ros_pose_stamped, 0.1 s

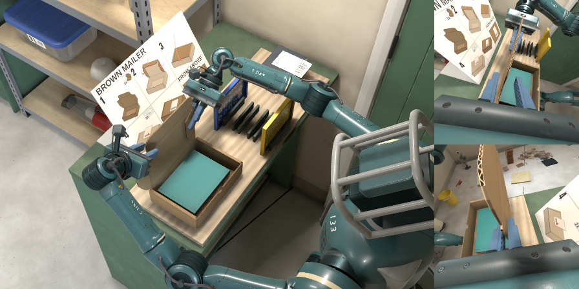R 620 -51 182, -2 82 -57, 100 2 0, 7. L 620 126 256, 8 -82 -57, -99 -10 1, 31. Base. Camera 4 695 1393, 34 -49 -81, -82 -57 0
right_pose: {position: {x: 0.6202, y: -0.0511, z: 0.1823}, orientation: {x: -0.620, y: -0.633, z: -0.324, w: 0.330}}
right_gripper: {position: 0.0070}
left_pose: {position: {x: 0.6200, y: 0.1258, z: 0.2565}, orientation: {x: 0.658, y: -0.593, z: 0.343, w: 0.314}}
left_gripper: {position: 0.0307}
base: {forward: 0.0000, left: 0.0000, turn_left: 0.000}

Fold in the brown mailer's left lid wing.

right_pose: {position: {x: 0.6211, y: -0.0505, z: 0.1783}, orientation: {x: -0.623, y: -0.630, z: -0.324, w: 0.330}}
right_gripper: {position: 0.0000}
left_pose: {position: {x: 0.6399, y: 0.1670, z: 0.2496}, orientation: {x: 0.683, y: -0.564, z: 0.356, w: 0.298}}
left_gripper: {position: 0.0342}
base: {forward: 0.0000, left: -0.0002, turn_left: 0.000}
